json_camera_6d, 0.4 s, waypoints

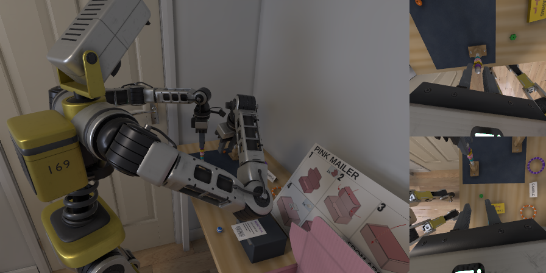R 76 42 890, -20 65 73, 88 -21 43, 33. L -11 29 1058, -1 90 43, -6 43 -90, 24. Base. Camera 648, 0 -90 -44
{"right": {"position": [0.076, 0.042, 0.890], "rotation": [-0.436, -0.728, 0.529, 0.876, -0.209, 0.434], "gripper": 0.033}, "left": {"position": [-0.011, 0.029, 1.058], "rotation": [0.998, 0.029, -0.050, -0.057, 0.431, -0.901], "gripper": 0.024}, "base": [0.000, 0.000, 0.000]}

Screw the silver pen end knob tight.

{"right": {"position": [0.076, 0.042, 0.890], "rotation": [-0.436, -0.728, 0.529, 0.876, -0.210, 0.434], "gripper": 0.033}, "left": {"position": [-0.011, 0.029, 1.057], "rotation": [0.677, -0.316, 0.665, 0.736, 0.298, -0.608], "gripper": 0.024}, "base": [0.000, 0.000, 0.000]}
